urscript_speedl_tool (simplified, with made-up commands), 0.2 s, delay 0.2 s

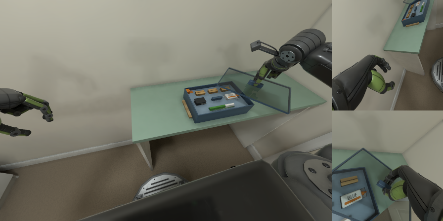R 423 326 424, 1 100 1, 59 -1 81, 11, tips 15 35 124, 23 61 125, 6 61 125, -10 43 56, -22 42 51. L -355 259 157, 1 100 0, -47 1 -88, 37, tips 15 -21 124, 24 -73 125, 6 -73 125, -10 -40 66, -22 -39 60. Base. Head -15 52. Camera 1263, 0 79 62, 100 0 0

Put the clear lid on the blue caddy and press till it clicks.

right: speedl(in_tool([0.112, -0.100, 0.000, 0.00, 0.04, -0.75]), a=5)
right: rq_move(255)
right: set_thumb([0.000, 0.000, 0.000])
right: set_index([0.000, 0.000, 0.000])
right: set_middle([0.000, 0.000, 0.000])
right: set_ring([0.000, 0.000, 0.000])
right: set_little([0.000, 0.000, 0.000])
left: speedl(in_tool([0.000, 0.000, 0.000, 0.00, 0.00, 0.00]), a=5)
left: rq_move(157)
left: set_thumb([0.000, 0.000, 0.000])
left: set_index([0.000, 0.000, 0.000])
left: set_middle([0.000, 0.000, 0.000])
left: set_ring([0.000, 0.000, 0.000])
left: set_little([0.000, 0.000, 0.000])
set_base([0.000, 0.000, 0.00])
set_head([0.00, 0.00])
